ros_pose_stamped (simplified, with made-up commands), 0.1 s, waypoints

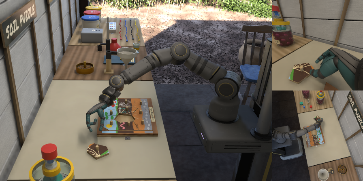R 642 162 921, -10 66 -75, 99 15 -1, 15, tips 13 20 105, 12 59 105, 5 36 62. Base. Camera 556 1181 1630, -6 -88 -46, -100 5 3
pose: {position: {x: 0.6421, y: 0.1623, z: 0.9207}, orientation: {x: -0.611, y: -0.707, z: -0.229, w: 0.272}}
gripper: {position: 0.0147}
thumb: {thumb_x: 0.0127, thumb_y: 0.0202, thumb_z: 0.1045}
index: {index_x: 0.0124, index_y: 0.0587, index_z: 0.1051}
middle: {middle_x: 0.0054, middle_y: 0.0363, middle_z: 0.0622}
base: {forward: 0.0000, left: 0.0000, turn_left: 0.000}

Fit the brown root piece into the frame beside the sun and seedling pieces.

pose: {position: {x: 0.6546, y: 0.1679, z: 0.9101}, orientation: {x: -0.537, y: -0.763, z: -0.207, w: 0.294}}
gripper: {position: 0.0148}
thumb: {thumb_x: 0.0128, thumb_y: 0.0201, thumb_z: 0.1046}
index: {index_x: 0.0123, index_y: 0.0584, index_z: 0.1051}
middle: {middle_x: 0.0054, middle_y: 0.0364, middle_z: 0.0624}
base: {forward: -0.0002, left: 0.0004, turn_left: -0.001}
